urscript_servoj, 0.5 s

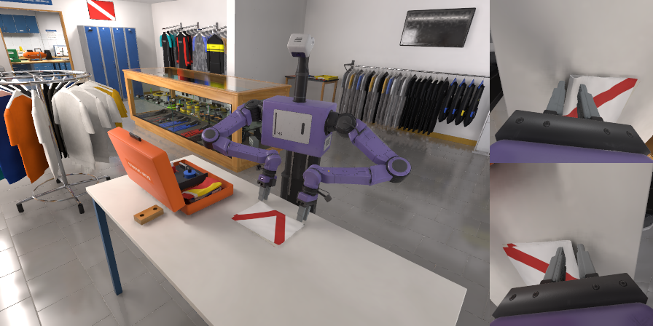R joints 66 29 70 131 -105 -109 69, 280 -58 34, 25 -6 -97, -94 23 -26, 25. L joints 30 64 110 137 -120 -90 -4, 339 176 34, 26 -6 -96, 94 -23 27, 26. Torso joints 825. Base. Camera 1374 487 776, -78 -47 -41, -52 85 2
servoj([1.1447, 0.5115, 1.2210, 2.2850, -1.8311, -1.9103, 1.1968]) # right
rq_move(187) # right
servoj([0.5189, 1.1110, 1.9145, 2.3829, -2.0865, -1.5709, -0.0728]) # left
rq_move(184) # left
set_torso([0.825])
set_base([0.000, 0.000, 0.0000])

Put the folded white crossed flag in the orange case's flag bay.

servoj([1.2008, 0.5646, 1.3429, 2.3328, -1.5832, -1.8682, 1.0592]) # right
rq_move(179) # right
servoj([0.6102, 1.0881, 1.9811, 2.4189, -1.6984, -1.8366, 0.0472]) # left
rq_move(182) # left
